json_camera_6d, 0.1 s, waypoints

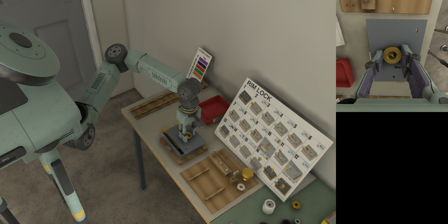R 84 91 1306, 2 70 71, -83 41 -38, 36. Base. Camera 1106, -1 -70 -72
{"arm": {"position": [0.084, 0.091, 1.306], "rotation": [0.563, 0.579, -0.590, -0.826, 0.413, -0.384], "gripper": 0.036}, "base": [0.000, 0.000, 0.000]}

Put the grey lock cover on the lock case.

{"arm": {"position": [0.071, 0.085, 1.336], "rotation": [0.558, 0.589, -0.584, -0.830, 0.403, -0.386], "gripper": 0.027}, "base": [0.000, 0.000, 0.000]}
